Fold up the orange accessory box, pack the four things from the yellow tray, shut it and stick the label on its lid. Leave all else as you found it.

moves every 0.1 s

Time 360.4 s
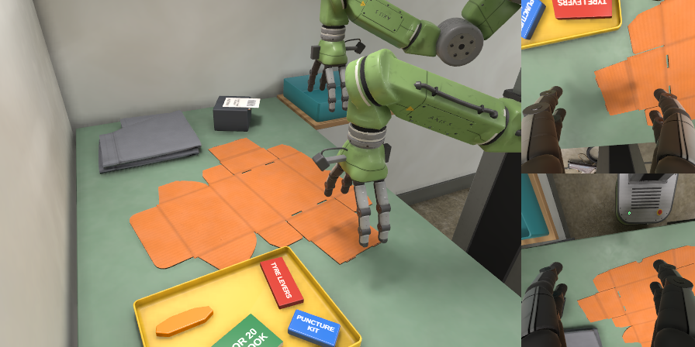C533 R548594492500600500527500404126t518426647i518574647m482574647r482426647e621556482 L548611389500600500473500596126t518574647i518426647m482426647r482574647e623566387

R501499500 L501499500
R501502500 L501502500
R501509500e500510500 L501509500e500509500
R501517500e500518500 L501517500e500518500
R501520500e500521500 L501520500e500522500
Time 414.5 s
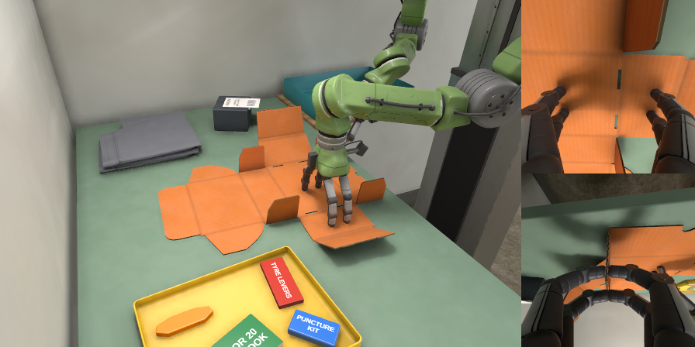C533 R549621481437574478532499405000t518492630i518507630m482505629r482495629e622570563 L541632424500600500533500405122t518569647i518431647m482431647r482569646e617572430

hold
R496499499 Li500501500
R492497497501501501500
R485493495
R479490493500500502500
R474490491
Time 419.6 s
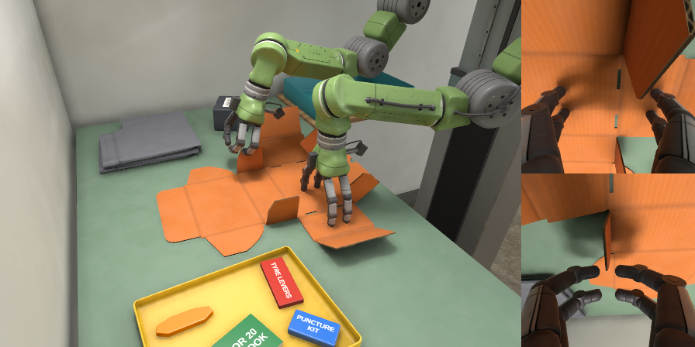C533 R487618460465593488533500406018t519482630i518517630m482517630r482483630e574572507 L540632424499600500534500406122t518569646i518431647m482432647r482569647e617572430

R498525496500498500500 Li500505501
R499513498 Lr500501500
Lm500499500
hold
Rt500506500i500495500m500495500r500505500
hold
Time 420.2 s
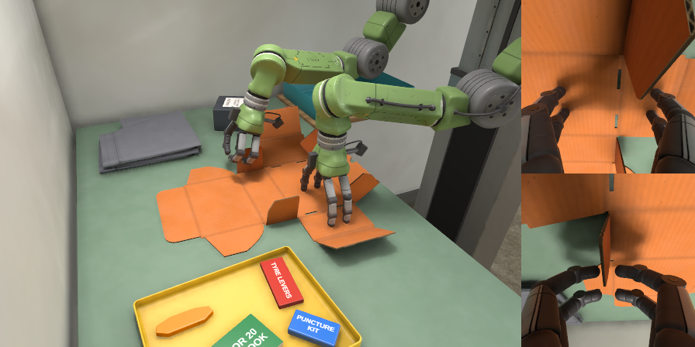C533 R487624459465593487534500406016t519484630i518516630m482516630r482484630e574573507 L540632424499600500534500406122t519569646i518431646m482432647r482569647e617572430

Ri500495500m500495500r500505500 Li500505502
Rt500503500i500495500m500495500r500505500
Ri500495500m500495500r500505500
Rt500503500i500495500m500495500r500505500
Rt500503500i500495500m500495500r500505500
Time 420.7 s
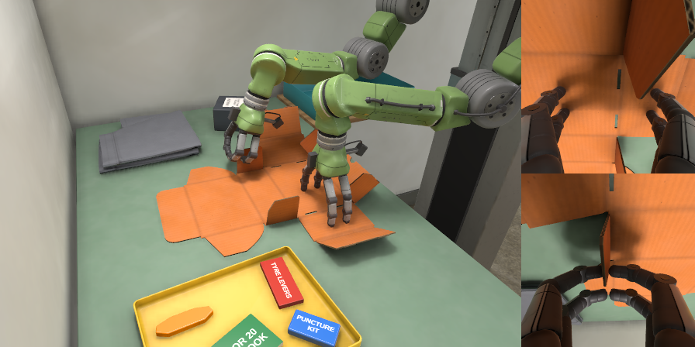C533 R487624459465593487534500406002t519490630i518508631m482508630r482492630e574573507 L540632424499600500534500406122t519569646i518431647m482432647r482569647e617572430

Rt500504500i500496500m500496500r500504500
Rt500503498i500494496m500495496r500505496 Li500506501
Rt500507494i500488491m500489491r500512491 Lm500498499r500500501
Rt500510491i500483486m500484487r500516487 Lt499498501r500499500
Rt500510493i500483488m500484489r500516489 Li500506502r500499500
Rt500511494i500482488m500483489r500517489 Lm500498500
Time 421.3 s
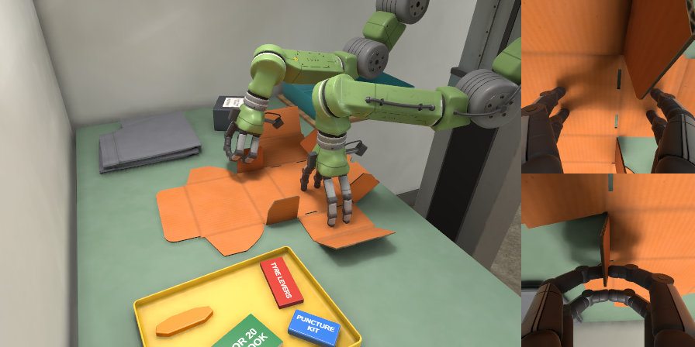C533 R487625459466593487534500406000t519492629i518506630m482506629r482494629e574573507 L540632424499600500534500406122t518569647i518431646m482431646r482569647e617572430

Rt500510494
hold
hold
R502497501500500501500
R506493502499500503500
R511489503499500504500 Li500507503
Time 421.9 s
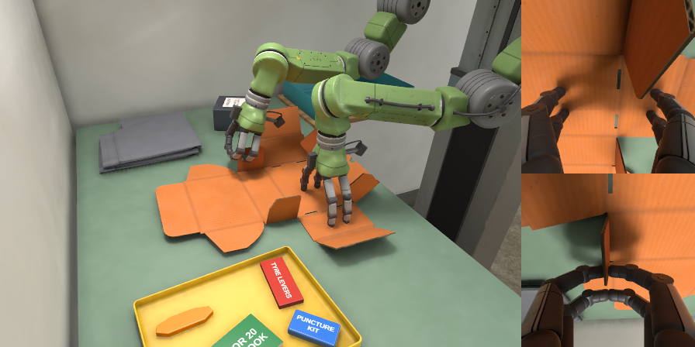C533 R488623459464592486534499406000t519492630i518507631m482506630r482494630e576574508 L540632424500600500534500406122t518569647i518431646m482431646r482569646e617572430

R515487504499500505500
R518488505498500505500
R519489506498500505500
R521492506499500505500
R522495506499500505500
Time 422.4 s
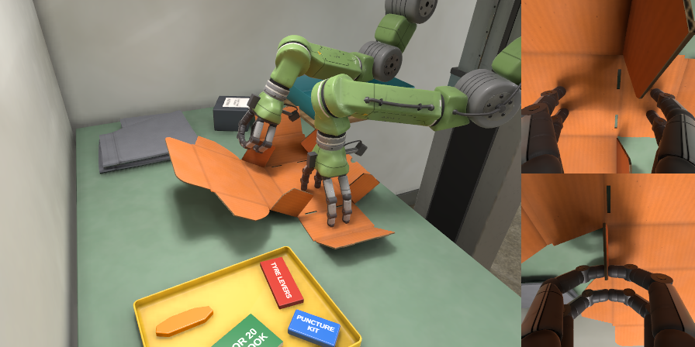C533 R496617462455588483534500406000t519492630i518506631m482506630r482494630e587578514 L540632424500600500533500406122t518569647i518431647m482430647r482569646e617572430

R523499507498500505500
R523502507498500505500 Lm500500501
R523505507499500504500 Li500508502m500501500
R523509507499500504500
R522512506498500505500 Lr500499501
